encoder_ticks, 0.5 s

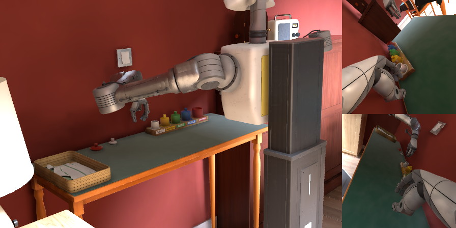R joints 21 96 -28 136 98 -43 -15, 460 -332 147, 0 0 -100, 50 87 0, 28, tips 15 28 134, 25 73 135, 7 73 135, -11 43 71. L joints 61 48 -56 98 90 -59 -39, 677 106 98, 17 -1 -98, -1 100 -1, 31, tips 15 -27 134, 26 -75 135, 7 -74 135, -11 -43 71. Torso joints 692. Base. Camera -876 1260 596, 73 -64 -24, -67 -74 -4
2286,3144,1729,3597,3166,1558,1875,28,15,28,134,25,73,135,7,73,135,-11,43,71,2738,2594,1410,3163,3070,1381,1606,31,15,-27,134,26,-75,135,7,-74,135,-11,-43,71,692,0,0,2048

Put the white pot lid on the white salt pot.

2286,3145,1729,3597,3167,1556,1875,28,15,29,134,26,74,135,7,73,135,-11,43,71,2689,2667,1449,3079,3173,1352,1416,31,15,-28,134,26,-74,135,7,-75,135,-11,-44,70,691,0,0,2048
